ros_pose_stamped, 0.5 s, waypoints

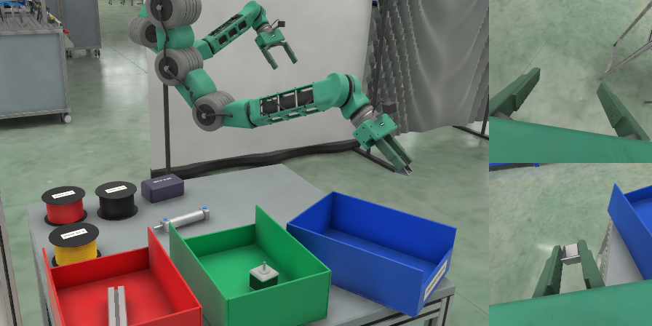R 521 -676 142, 53 -58 -62, -74 -67 -1, 27. L 447 287 195, 44 -54 -72, -83 -56 -8, 104. Base. Camera -54 -1763 612, 16 91 -37, 99 -16 2
right_pose: {position: {x: 0.5206, y: -0.6762, z: 0.1420}, orientation: {x: 0.821, y: -0.367, z: 0.401, w: 0.176}}
right_gripper: {position: 0.0270}
left_pose: {position: {x: 0.4468, y: 0.2868, z: 0.1946}, orientation: {x: 0.811, y: -0.448, z: 0.348, w: 0.143}}
left_gripper: {position: 0.1040}
base: {forward: 0.0000, left: 0.0000, turn_left: 0.000}

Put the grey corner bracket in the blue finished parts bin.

right_pose: {position: {x: 0.4265, y: -0.8607, z: 0.1375}, orientation: {x: 0.758, y: -0.483, z: 0.369, w: 0.237}}
right_gripper: {position: 0.0000}
left_pose: {position: {x: 0.4466, y: 0.2866, z: 0.1943}, orientation: {x: 0.811, y: -0.448, z: 0.348, w: 0.143}}
